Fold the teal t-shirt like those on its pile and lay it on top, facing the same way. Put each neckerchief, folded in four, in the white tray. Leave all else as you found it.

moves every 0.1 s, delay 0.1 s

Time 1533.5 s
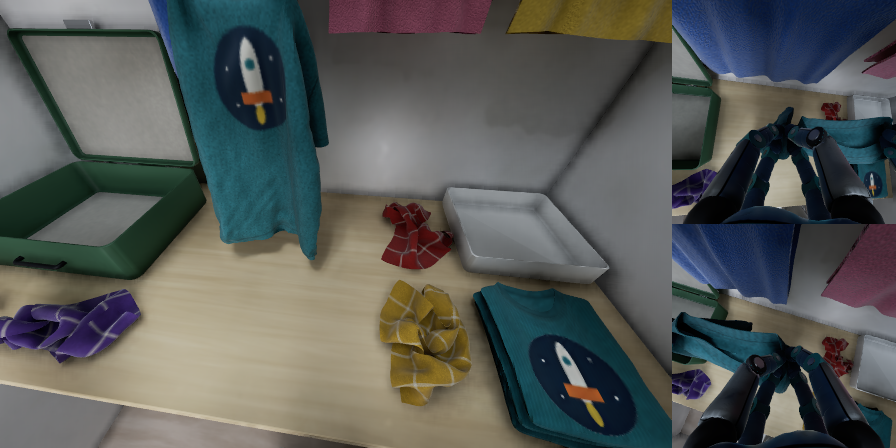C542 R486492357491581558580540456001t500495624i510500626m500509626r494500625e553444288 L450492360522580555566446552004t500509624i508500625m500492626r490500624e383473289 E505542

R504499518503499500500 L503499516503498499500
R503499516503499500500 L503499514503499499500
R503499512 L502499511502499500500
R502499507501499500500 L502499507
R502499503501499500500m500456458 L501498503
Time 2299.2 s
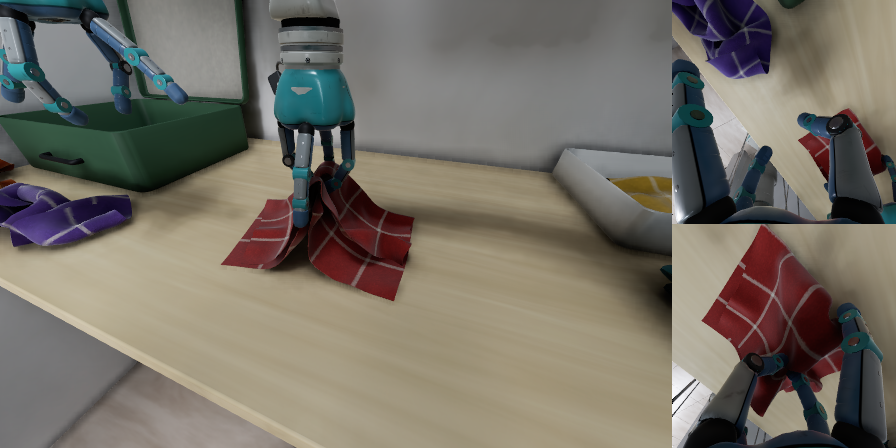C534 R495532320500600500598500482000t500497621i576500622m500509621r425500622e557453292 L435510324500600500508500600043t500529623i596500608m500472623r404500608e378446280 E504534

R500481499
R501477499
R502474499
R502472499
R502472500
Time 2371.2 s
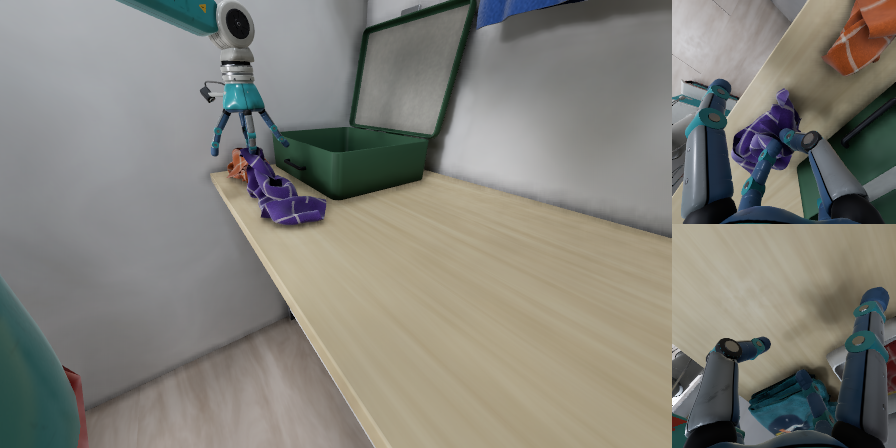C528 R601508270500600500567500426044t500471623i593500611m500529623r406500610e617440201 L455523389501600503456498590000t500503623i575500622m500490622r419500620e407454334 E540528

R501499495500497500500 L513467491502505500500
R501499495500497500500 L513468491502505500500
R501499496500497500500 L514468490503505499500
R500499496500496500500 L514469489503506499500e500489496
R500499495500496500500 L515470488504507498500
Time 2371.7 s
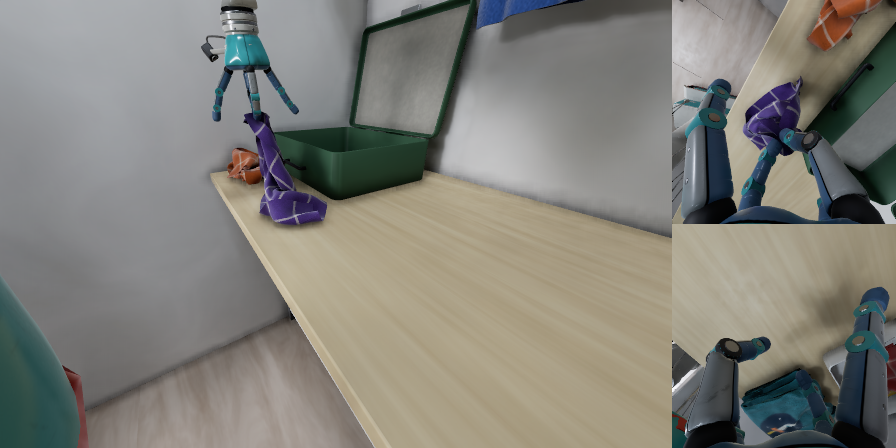C528 R602508268500600500571500430044t500471623i593500611m500529623r406500610e618440199 L462505385503600508465494593000t500503623i575500622m500490622r419500620e406449332 E540528

R501499495500497500500 L517470487505508498500
R501498495500497500500 L518471487505508498500
R500498496500497500500 L519472486504508498500
R500499496500497500500 L520473484505509497500
R501499495500496500500 L521474483505509497500
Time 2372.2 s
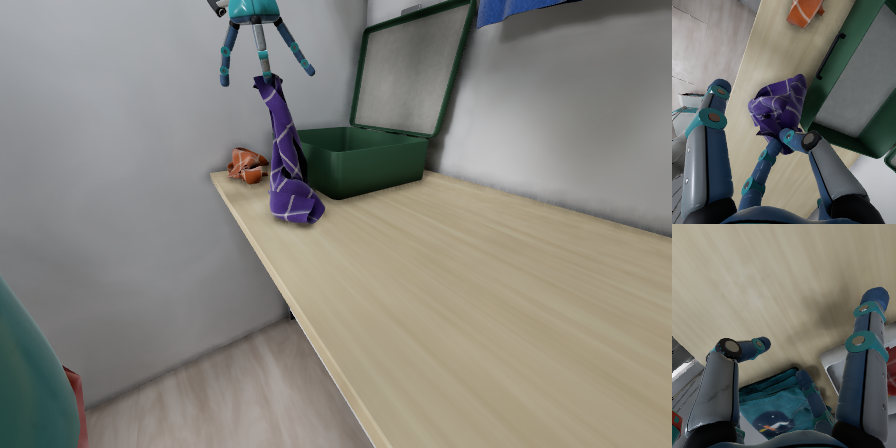C528 R602507266500600500576500435044t500471623i593500611m500529623r406500610e619440197 L471490378508598516478486597000t500503623i575500622m500490622r419500620e406444331 E540528

R501498495500496500500 L521474483505508498500
R500498496500497500500 L523474483505508498500
R501499496500497500500 L523476483505509498500
R501499495500497500500 L522476483505509498500
R500499495500497500500 L521476482505509497500
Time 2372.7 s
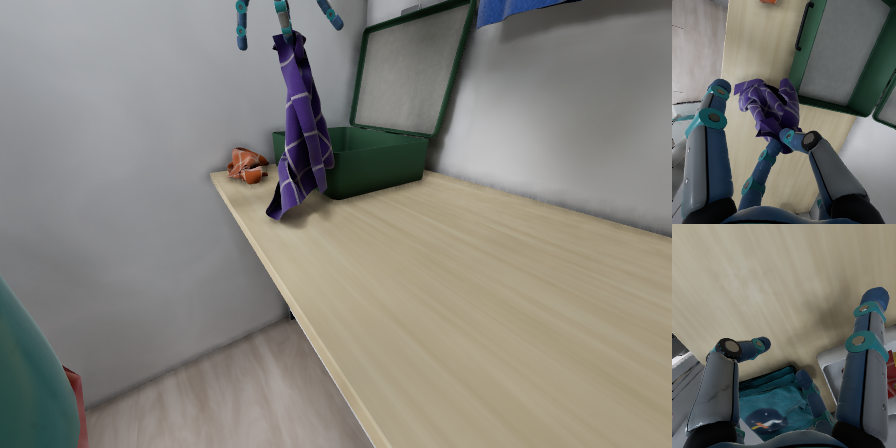C528 R603507264500600500580500440044t500471623i593500611m500529623r406500610e619440194 L484476369515596523494477597000t500503623i575500622m500490622r419500620e409441331 E540528

R500499496500497500500 L522477482505509497500e509490500
R500498496500496500500 L523477482505509497500
R501498495500496500500 L523476482505509498500
R501499495500497500500 L522476481505509498500
R501499496500497500500 L523476481505509497500
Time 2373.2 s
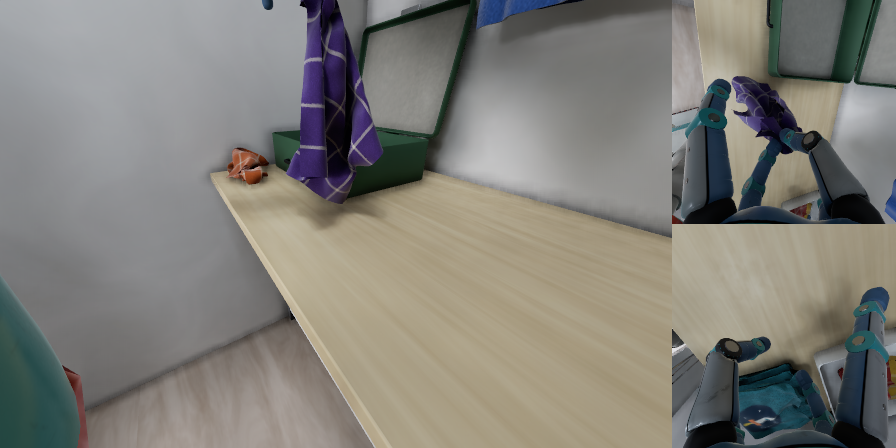C528 R603508262500600500584500445044t500471623i593500611m500529623r406500610e620440192 L497464360524593529509468594000t500503623i575500622m500490622r419500620e415436331 E540528

R501498496500497500500 L524477481505510497500
R500498496500497500500 L525479480505510497500
R500499495500497500500 L524481479505509497500
R501499495500496500500 L524484479505509497500
R501498496500496500500 L524487479505509498500e516490499
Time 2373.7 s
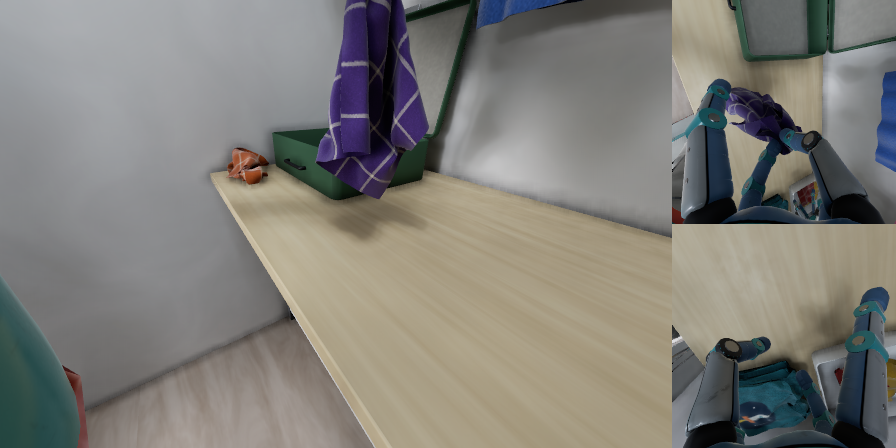C528 R604508260499600499587500450044t500471623i593500611m500529623r406500610e620441190 L510453349534588533523458588000t500503623i575500622m500490622r419500620e424431332 E540528

R501499496500497500500 L524491479504509498500e517490498
R501499495500497499500 L525493478504508498500
R500499495500497499500 L525495478503508499500
R500498496500497500500 L525494478501507499500
R501499496500497500500 L525495477501507499500
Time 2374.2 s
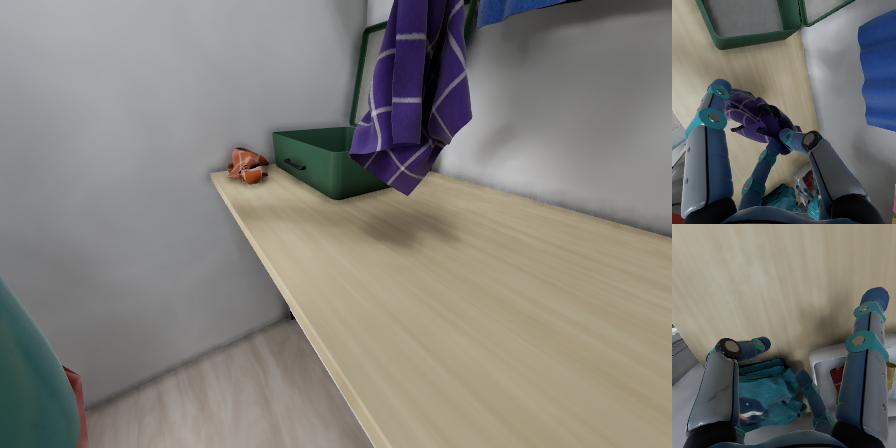C528 R604508258500600499590499456044t500471623i593500611m500529623r406500610e621441188 L524448337542584533536451579000t500503623i575500622m500490622r418500620e434427332 E540528

R501499495500497500500 L525496476501507499500
R501498495500496500500 L526496475501507500500
R500498496500496500500e499496496 L526496475501507500500
R500499496500497500500 L524497477501506499500
R500499496500498500500 L521498479501506499500
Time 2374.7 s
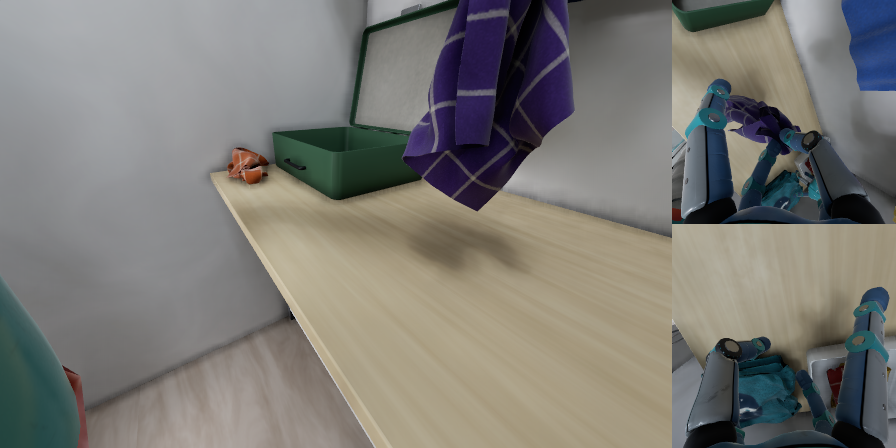C528 R605507255500600499593500462044t500471623i593500611m500529623r406500610e621440186 L539447324547584528546449573000t500503623i575500622m500490622r418500620e448424330 E540528

R500499497500498500500 L516498483501505499500
R500498498 L512498488501503500500
R500498499500499500500 L505498494
L501499498
L499499499
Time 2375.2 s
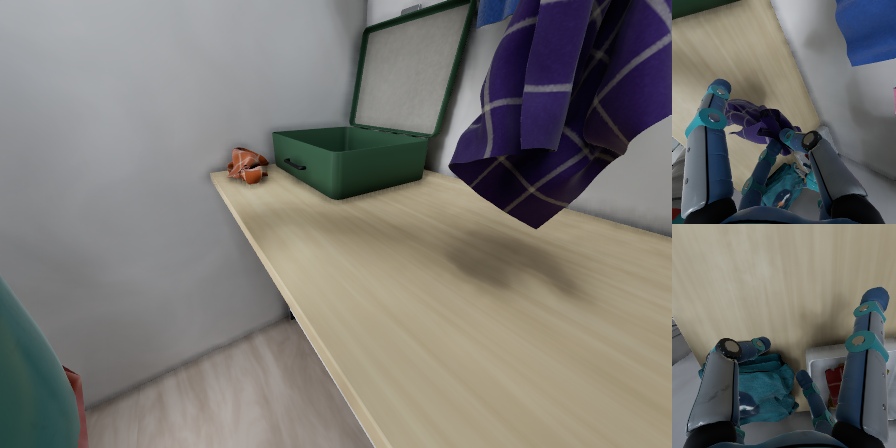C528 R605507254500600499594500465044t500471623i593500611m500529623r406500610e621440185 L547446317549583526551448569000t500503623i575500622m500490622r418500619e456422328 E540528

R499499499
hold
E495497
E474483
E442464
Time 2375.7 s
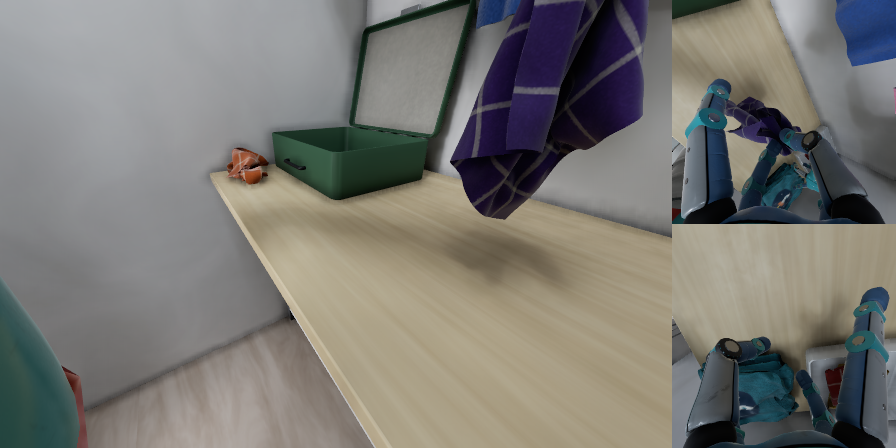C528 R605508255500600499594500466044t500471623i593500611m500529623r406500610e621440185 L547446317549583526550448569000t500503623i575500622m500490622r418500619e456422328 E540528

E412445
E398436
E405440
E432457
hold
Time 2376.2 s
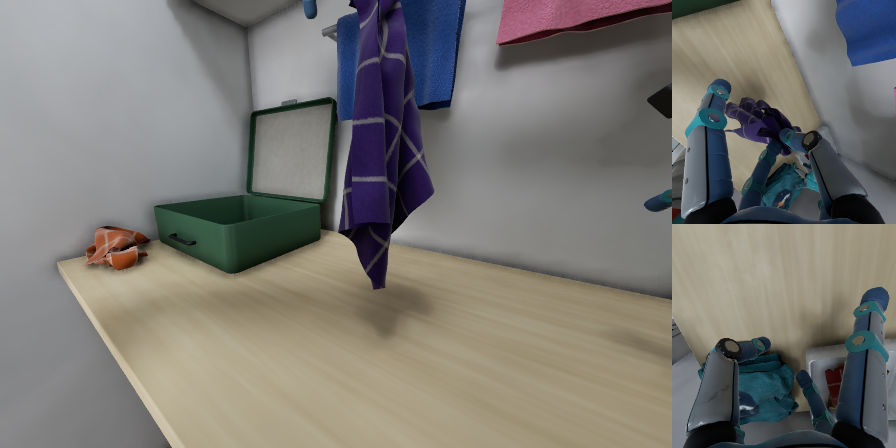C512 R585514295500600499600500508044t500471623i593500611m500529623r406500610e628446238 L506453327534583544517448584000t500503623i575500622m500490622r418500619e418429300 E515513

hold
hold
hold
hold
hold
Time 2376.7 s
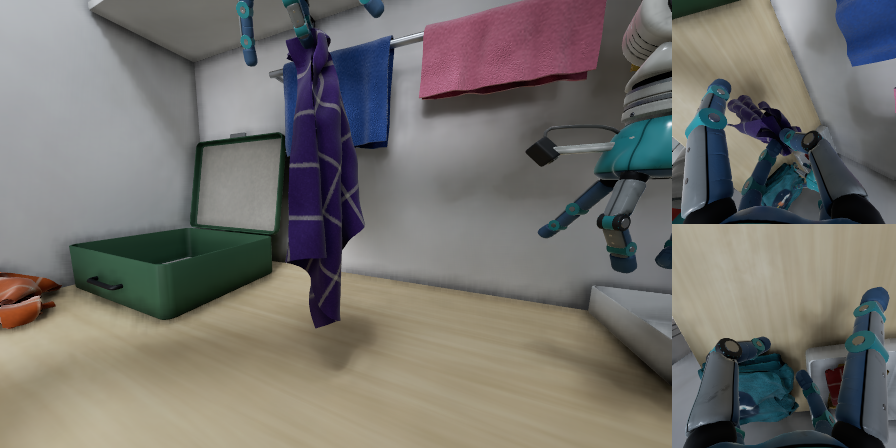C508 R575516305500600499598500521044t500471623i593500611m500529623r406500610e625448254 L493454327528583548506448585000t500503623i575500622m500490622r418500619e409431289 E508508

hold
hold
hold
hold
hold
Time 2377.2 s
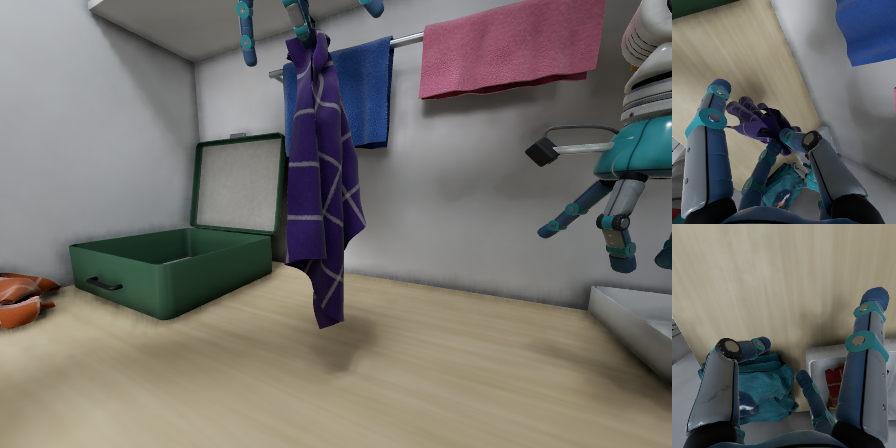C508 R575516305500600499598500521044t500471623i593500611m500529623r406500610e625448254 L492454327528583548506448585000t500503623i575500622m500490622r417500619e409431289 E508508

hold
hold
hold
hold
hold
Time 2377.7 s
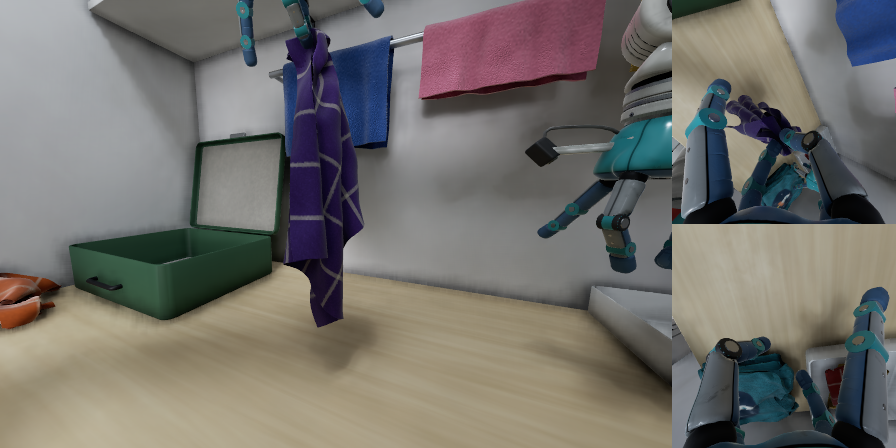C508 R575516305500600499598500521044t500471623i593500611m500529623r406500610e625448254 L492454327528583548506448585000t500503623i575500622m500490622r417500619e409431289 E508508

hold
hold
hold
hold
hold
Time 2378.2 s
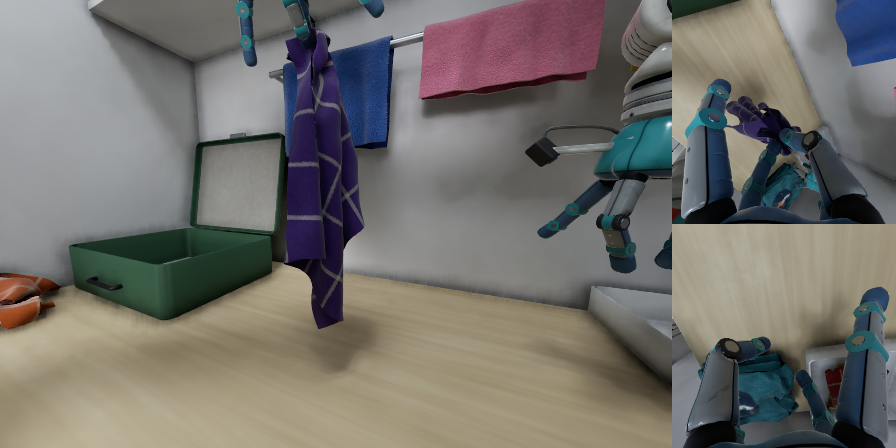C508 R575516305500600499598500521044t500471623i593500611m500529623r406500610e625448254 L492454327528583548506448585000t500503623i575500622m500490622r417500619e409431289 E508508

R498498499502499501500 L500498500500498499500
R496498498504499503500 L499498500499496498500
R493497498505498504500 L498499500498494497500
R490497498506497505500 L498499501498492496500
R488497498508497506500 L497498502497490495500
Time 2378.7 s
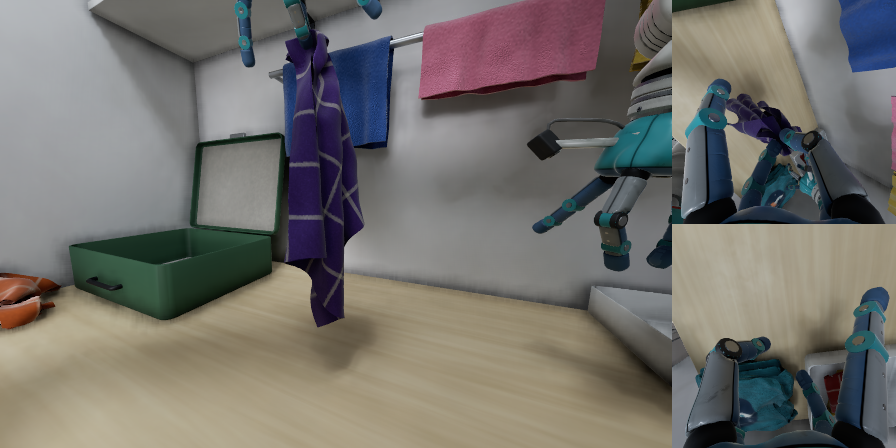C508 R573515305496600505597503523044t500471623i593500611m500529623r406500610e626449253 L492455328527583549498450587000t500503623i575500622m500490622r417500619e409430289 E508508

R488497498509496506500 L497498502497489494500e499497497
R487496497509496506500 L497498502497489494500
R486496498509496507500 L497498502497489495500
R486497499509496507500 L497499502497489495500
R486497499509496506500 L498499502497489495500
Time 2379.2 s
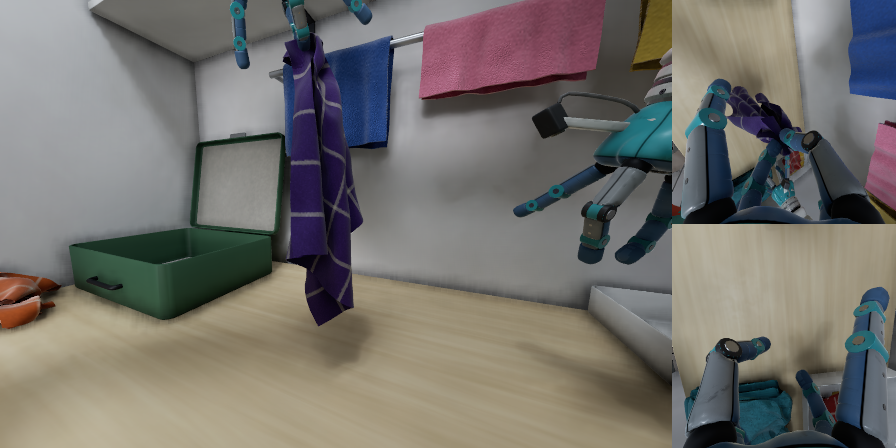C508 R565514305483596521594510531044t500471623i593500611m500529623r406500610e630449249 L491454329526583549475456587000t500503623i575500622m500490622r417500619e409429288 E508508

R485496499509496506500 L497499502497489494500
R485496500509496507500 L497499502496489494500
R485496500509496507500 L497499502496489495500
R485496500509496506500 L497498502497489495500
R485496501509496506500 L497498502497489494500
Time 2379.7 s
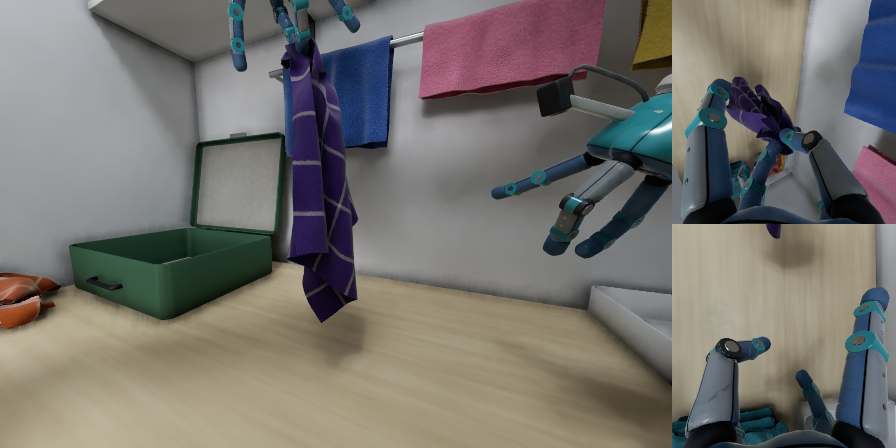C508 R557512305469588535590515541044t500471623i593500611m500529623r406500610e632451246 L489454331524584549453466582000t500503623i575500622m500490622r417500619e409429288 E508508

R484496501510496505500 L497498502497489494500
R483496501510496504500 L497499503497489495500
R483496501511497504500e498500504 L497499502497489495500
R483495502511497504500e498502505 L497499502497489494500
R482495502510496504500 L497498502497489494500
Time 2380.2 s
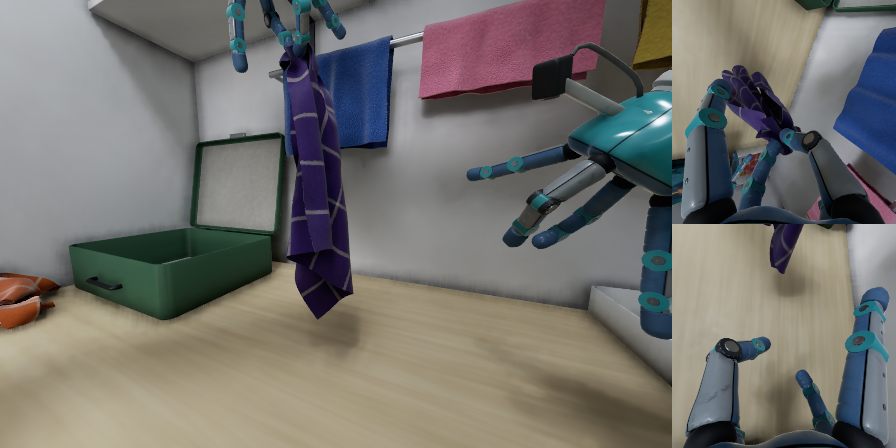C508 R547511307459577549586514550044t500471623i593500611m500529623r406500610e632453247 L487455333522584549434476571000t500503623i575500622m500490622r417500619e409429287 E508508

R482496502510496504500 L497498503497489495500
R481495503511497504500 L498498503497489495500
R481495503511497504500 L498499502496489495500
R480494503511496504500 L497499501496490494500
R481494503511496504500 L497498502497489494500
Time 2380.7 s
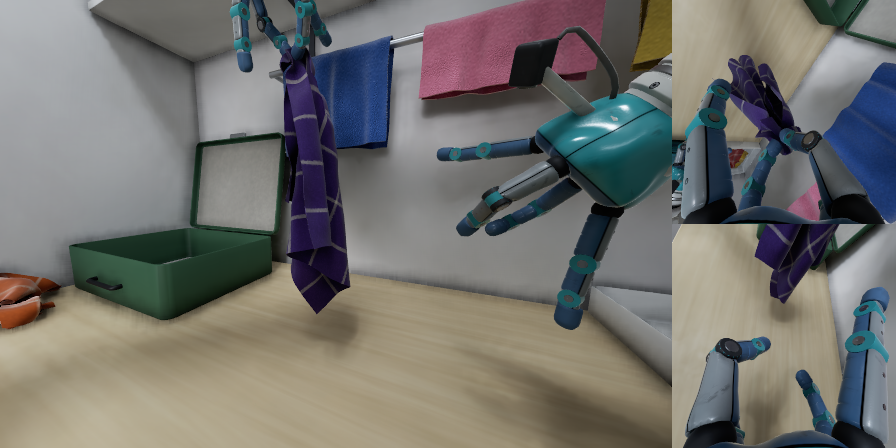C508 R537508309450563559581510558044t500471623i593500611m500529623r406500610e630458253 L486455335521586547418488557000t500503623i575500622m500490622r417500619e409429287 E508508

R480494504511497504500 L497498502497489495500
R479495504510497504500 L498498502497489495500
R479495504510497504500e492518515 L497499502497489494500
R481494504510497504500e491516513 L497499502497490495500
R483495504509497503500 L497499502498491496500
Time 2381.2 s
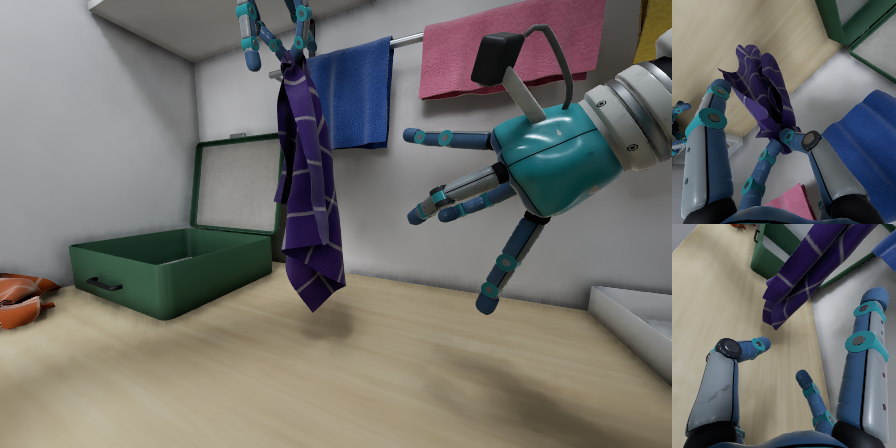C508 R525506312442546567577504564044t500471623i593500611m500529623r406500610e627467260 L485455336520586547408501539000t500503623i575500622m500490622r417500619e409429287 E508508

R487496503507498503500 L499498501498493497500
R491496502505499502500e495516506 L499498500499495497500
R495497500503499501500
R498498499 L499498499
hold
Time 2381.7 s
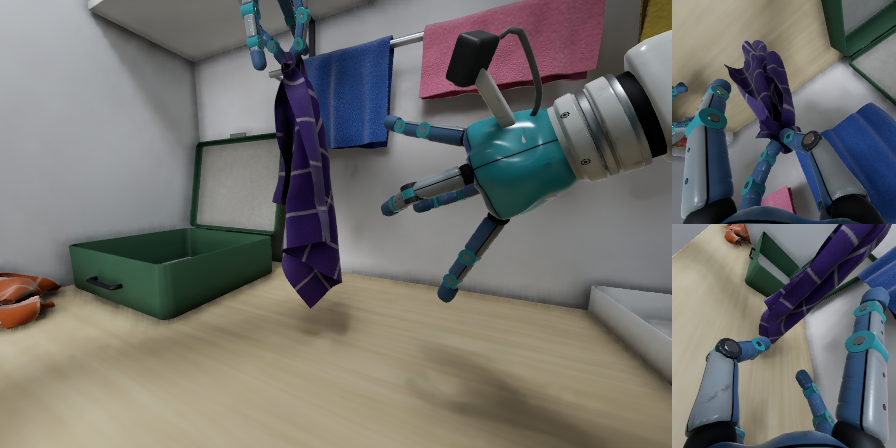C508 R520504313438538569575500567044t500471623i593500611m500529623r406500610e624474264 L484454337520586546405506529000t500503623i575500622m500490622r417500619e409429287 E508508

hold
hold
hold
R500500499
hold
hold
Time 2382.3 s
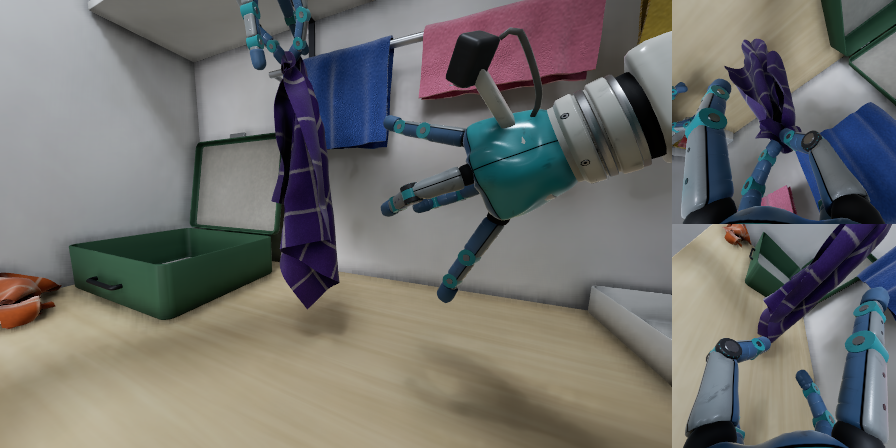C508 R520504313438537569575500567044t500471623i593500611m500529623r406500610e624475264 L484454337520586546405506530000t500503623i575500622m500490622r417500619e409429287 E508508

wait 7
R496499500499501501500
R492499501498502501500
R489499502498503502500
R485499503498504504500
R484500504497505504500
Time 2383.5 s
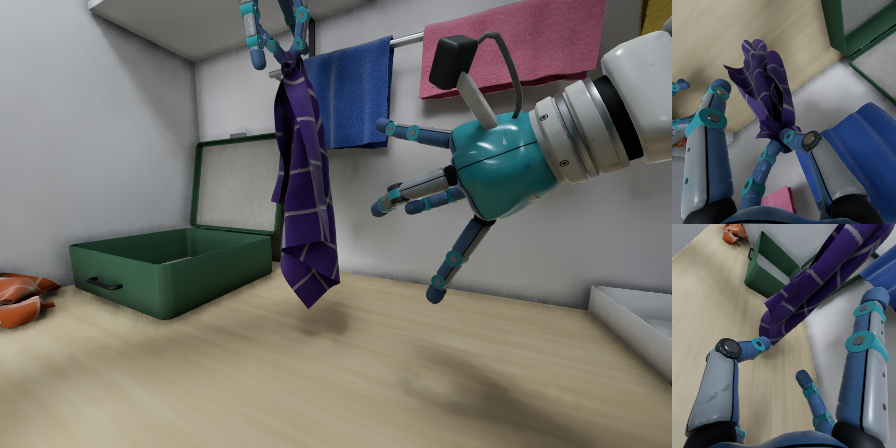C508 R517504314439538570576503565044t500471623i593500611m500529623r406500610e621476267 L484454337520586546405506530000t500503623i575500622m500490622r417500619e409429287 E508508

R483501505496505504500
R482501506496505505500
R482501506496505505500
R484502506497505505500
R485502506497505504500e482508510
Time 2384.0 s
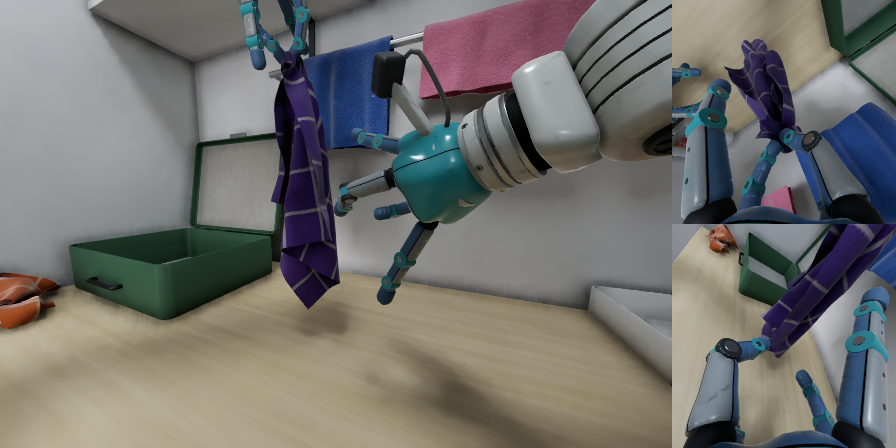C508 R507505318443538573581515556044t500471623i593500611m500529623r406500610e610482275 L484454337520586546405506530000t500503623i575500622m500490622r417500619e409429287 E508508

R486503507e482503509
R486504509
R488505511
R489505513
R491505513
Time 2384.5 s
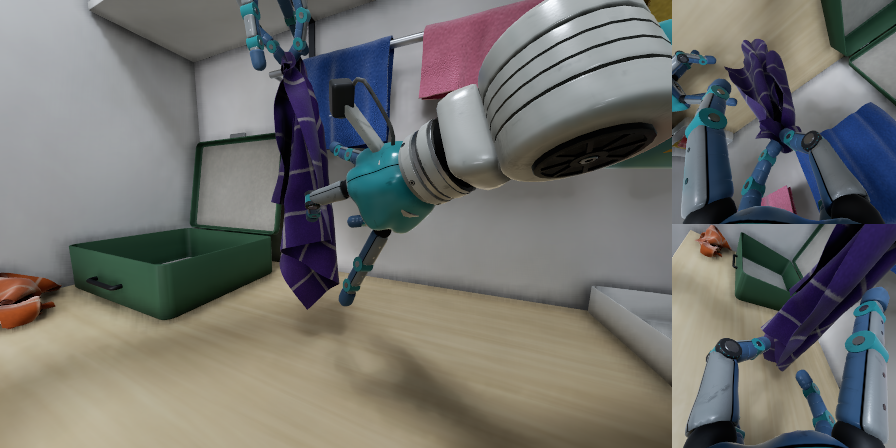C508 R500508323445538574583519552044t500471623i593500611m500529623r406500610e602486280 L484454337520586546405506530000t500503623i575500622m500490622r417500619e409429287 E508508

R493505512
R495504509
R497503506
R499501503
hold
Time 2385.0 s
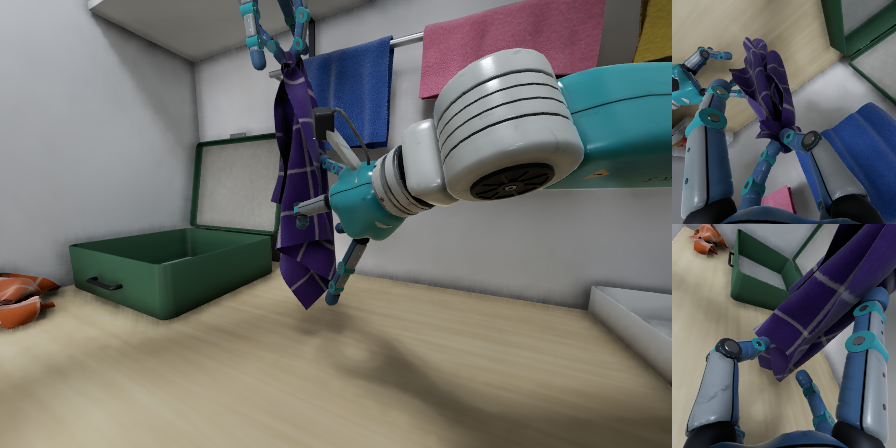C508 R496511329444538574583519552044t500471623i593500611m500529623r406500610e598488281 L484454337520586546405506530000t500503623i575500622m500490622r417500619e409429287 E508508

hold
hold
hold
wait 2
R499498501t500506500m500495500r498500498
R498499503
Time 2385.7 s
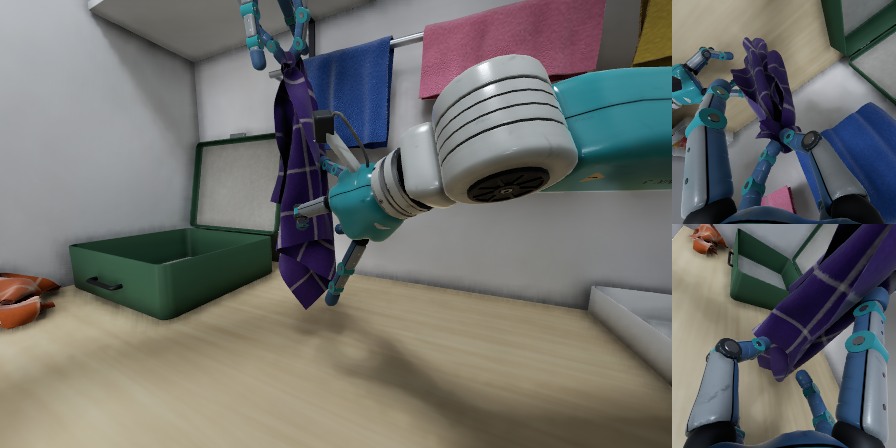C508 R496511329444538574583519552044t500472623i593500611m500529623r406500610e598488281 L484454337520586546405506530000t500503623i575500622m500490622r417500619e409429287 E508508

R498499503t500506500m500495500
R498499503t500506500m500495500
R498498503t500506500m500495500
R499498503t500506500m500495500
R499499503t500506500m500495500
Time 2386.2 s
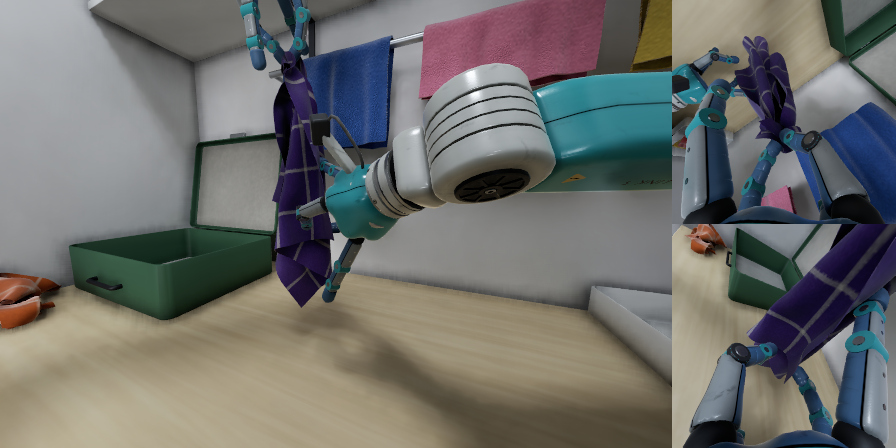C508 R495511332444538574583519553026t500482623i593500611m500521623r406500611e597488282 L484454337520586546405506530000t500503623i575500622m500490622r417500619e409429287 E508508

R499499503t500506500m500495500
Rt500506500m500495500
Rt500506500m500494500
Rt500506500m500494500
Rt500506500m500494500
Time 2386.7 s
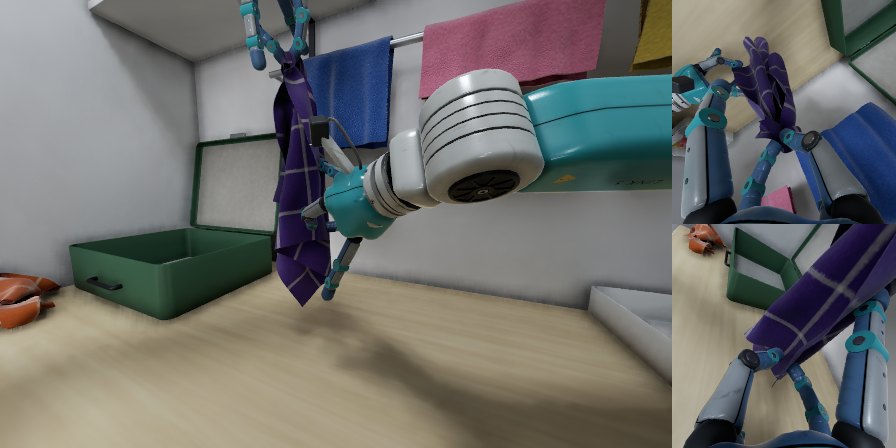C508 R495512333444538574583519552010t500491624i594500611m500514624r406500611e596488282 L484454337520586546405506530000t500503622i575500622m500490622r417500619e409429287 E508508

Rt500506499m500494499
Rt500506499m500494499
Rt500506500m500494500
hold
Rm500491501
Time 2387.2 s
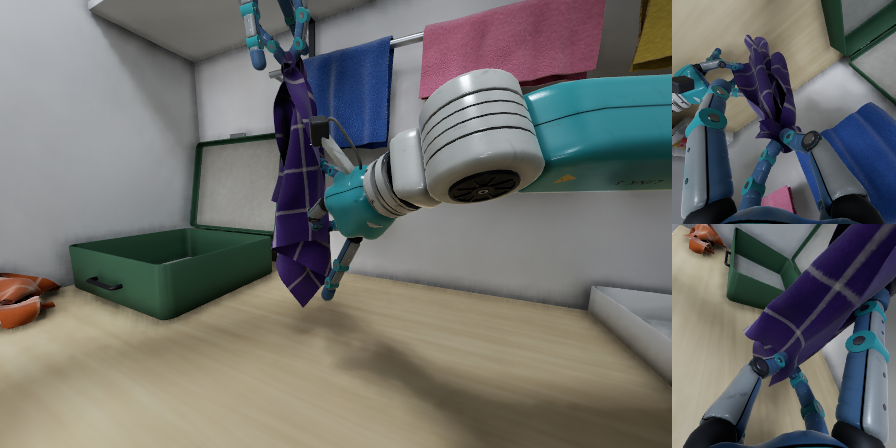C508 R495512333444538574583519552000t500497625i594500611m500509625r406500611e596488282 L484454337520586546405506530000t500503622i575500622m500490622r417500619e409429287 E508508

Rm500489499
Rt500509495i502500498m500484494r498500498
Rt500520486i500500499m500471477r501500500
Rt500530476i498500502m500460461r503500502
Rt500531473i496500503m500458456r504500504
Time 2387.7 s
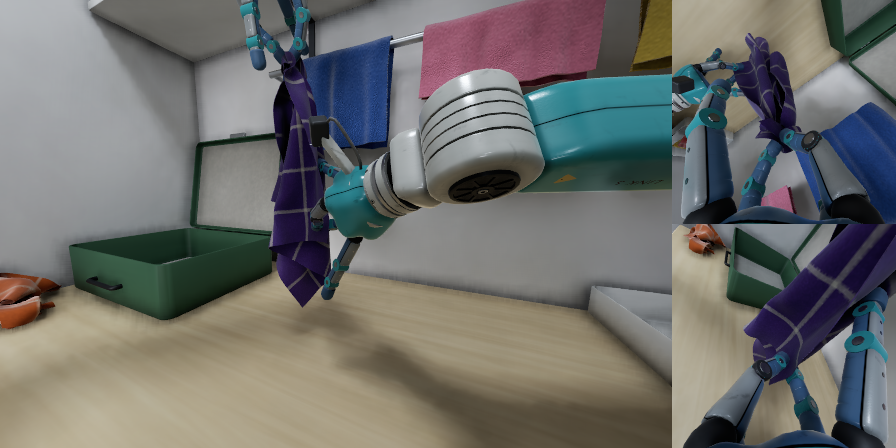C508 R495512333444538574583519552000t500499625i592500612m500506627r408500612e596488282 L484454337520586546405506530000t500503622i575500622m500490622r417500619e409429287 E508508

Ri496500503r504500503
Ri495500503m500458458r503500502
Ri495500504r503500502
Ri494500504r504500503
Ri494500503
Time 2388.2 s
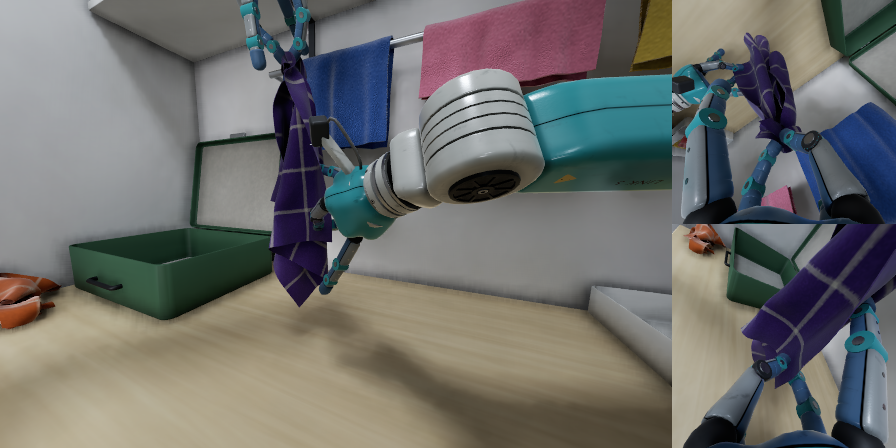C508 R495512333444538574583519552000t500500624i586500617m500507626r414500617e596488282 L484454337520586546405506530000t500503622i575500622m500490622r417500619e409429287 E508508

Ri497500501
Ri498500501r500500499
Ri496500502
Ri495500502r499500499
Ri496500502
Ri497500501
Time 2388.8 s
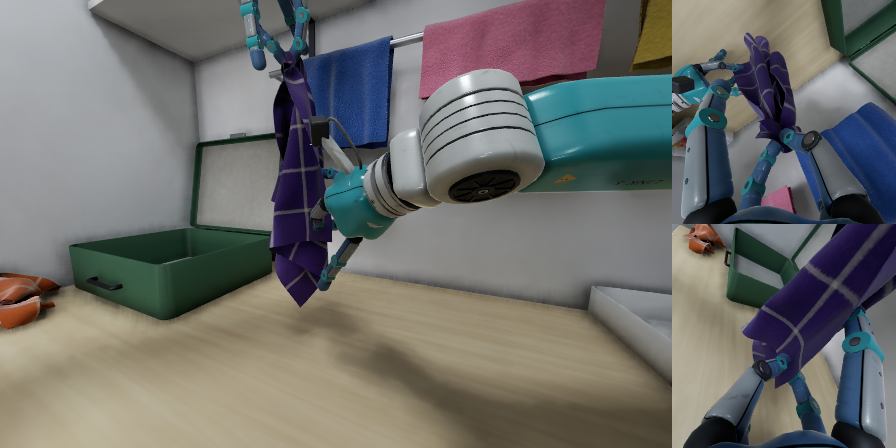C508 R495512333444538574583519552000t500500624i578500621m500507626r419500620e596488282 L484454337520586546405506530000t500503622i575500622m500490622r417500619e409429287 E508508

hold
hold
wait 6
R502497500500500498500 L499499500
R506495500501499496500 L497500501
R510493501501498494500 L495500502500500501500
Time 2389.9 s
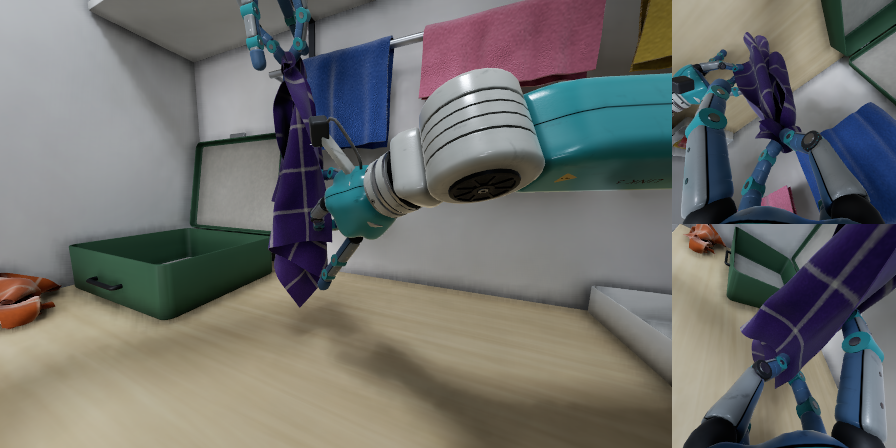C508 R495511333445539574583518552000t500500624i575500622m500507626r419500620e596487282 L484454337520586546405506530000t500503622i575500622m500490622r417500619e408429287 E508508

R512492501501497491500 L495501502
R514490501501496489500e509469497 L494501504500500501500
R515489502501496488500 L493502505
R515488503501496488500 L494502505501500501500
R515489503501496488500 L495502505
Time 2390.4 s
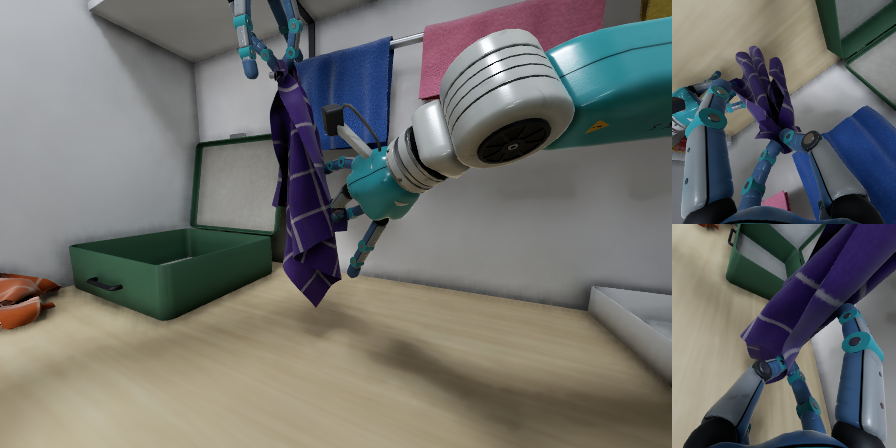C508 R502508334448546572582503558000t500500624i575500622m500507626r419500620e601474281 L481456340519587546405505530000t500503622i575500622m500490622r417500619e407431288 E508508

R515489504502496488500 L495502505501501501500
R514489504501496488500 L495503505
R513489505500496488500 L495503506500500501500
R513488506500496488500 L496503506500500502500
R512489506500496488500 L497503506
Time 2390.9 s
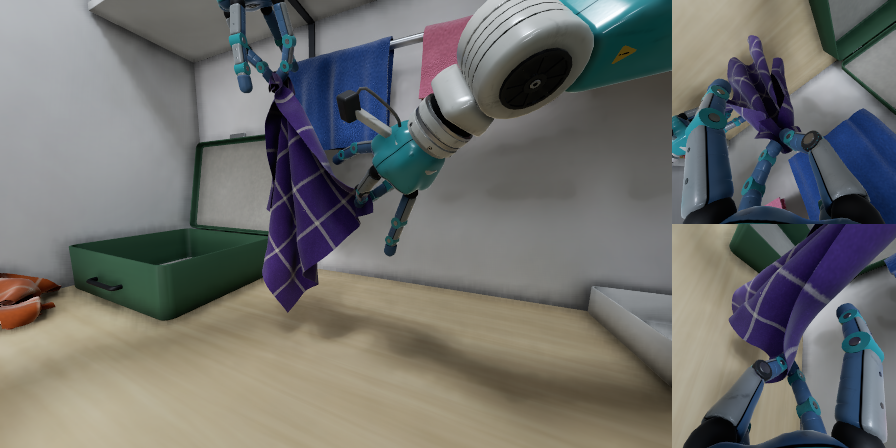C508 R511503337454556569575484564000t500500624i575500622m500507626r419500620e603460277 L478458343517587547405503530000t500503622i575500622m500490622r417500619e406432288 E508508

R513488506500496488500 L497503507500500501500
R512488506500496487500e495476493 L497503508500500501500
R512488507500497487500 L498504508500501502500
R511488508500497488500t500528475 L499504509
R511489508500496488500 L499504509
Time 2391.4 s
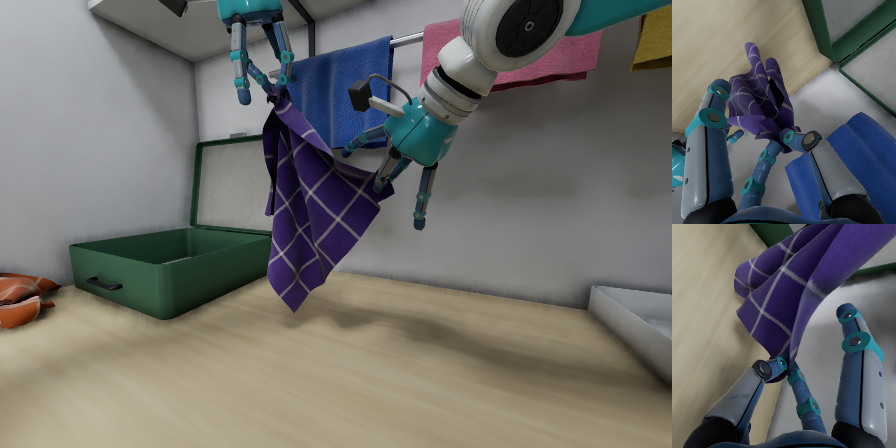C508 R518497341464566566565467569000t500500624i575500622m500507626r419500620e601447274 L477461348515587547405500531000t500503622i575500622m500490622r417500619e407433290 E508508

R511489508499496488500 L499505509501500501500
R510488509499496488500 L499505509
R510488509500496488500 L500506510500501501500e505501503
R510488510500496488500 L500507510500501502500
R509487511498495488500 L501507510
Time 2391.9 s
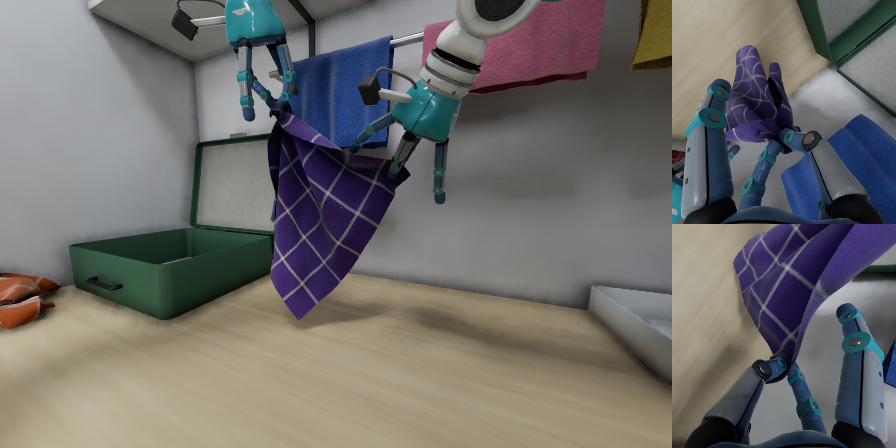C508 R524492346475574563550455574000t500500623i575500622m500507626r419500620e597441273 L476465354514587547405498532000t500503622i575500622m500490622r417500619e409435292 E508508

R509487511496495489500 L501508511500500501500
R509487512496495489500 L501510512
R509487513496495489500 L502512512500500501500
R508486513496494489500 L502512512500500501500
R508486512496494489500 L503513513500500501500
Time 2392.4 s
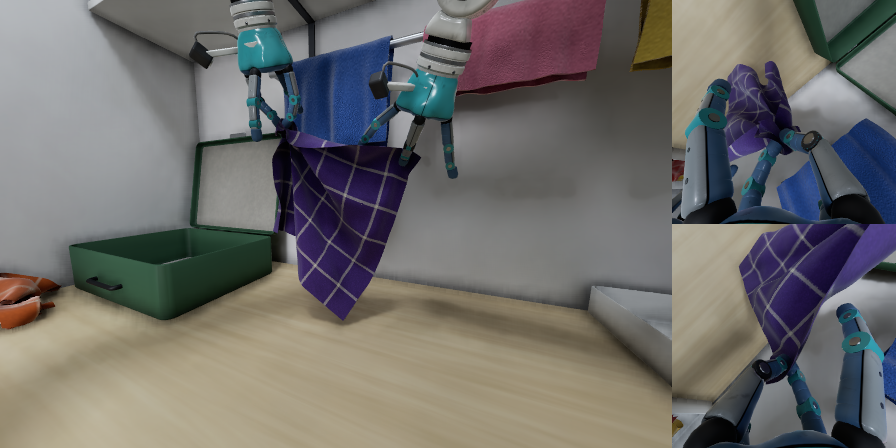C508 R529486353486582556533451581000t500500623i575500622m500507626r419500620e591440275 L477470361512588546406496533000t500503622i575500622m500490622r417500619e412438295 E508508

R508487512496495490500 L503513512500500501500
R506488511497496492500 L503512511500501501500
R504491508498497493500 L502509509
R503493506499498495500 L501505505
R502496502499499497500 L501502502
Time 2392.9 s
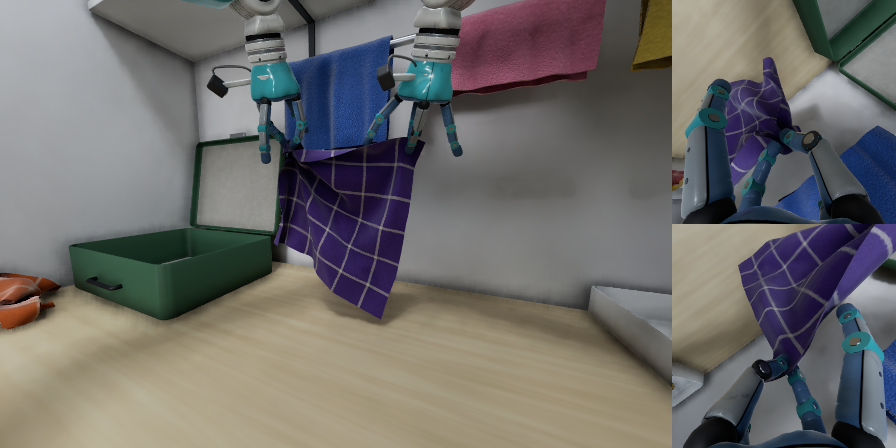C508 R533480360495587549517452586000t500501623i575500622m500507626r419500620e582440277 L479478367511588546406495533000t500503622i575500622m500490622r417500619e417442298 E508508

hold
hold
hold
E499501
E495514
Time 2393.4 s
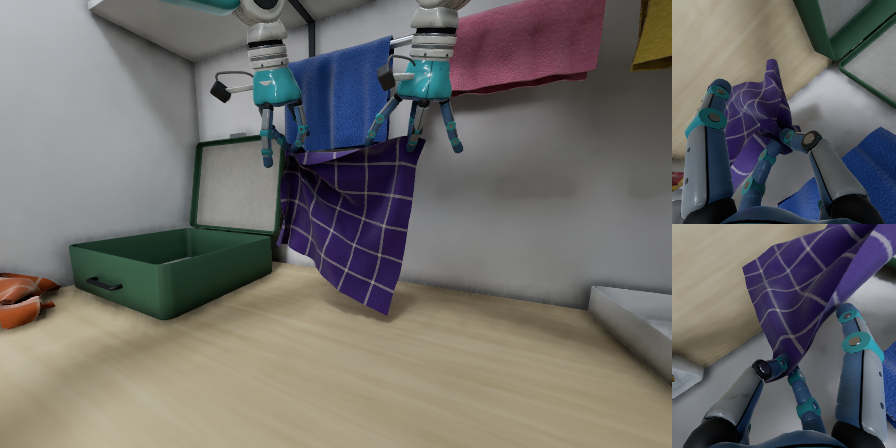C508 R534480360497588548515453587000t500501623i575500622m500507626r419500620e580440278 L479479368511588546406495533000t500503623i575500622m500490622r417500619e417443298 E508508

E489534
R500498499 E484549
E485545
hold
hold
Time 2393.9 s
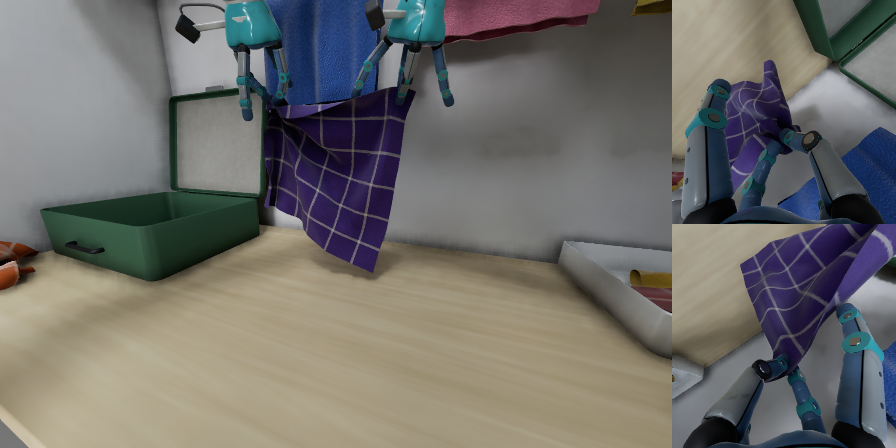C517 R527476362495588548510453588000t500501623i575500622m500507626r419500620e577436282 L471475367509588546404495528000t500503623i575500622m500490622r417500619e414439294 E505517

hold
hold
hold
hold
hold
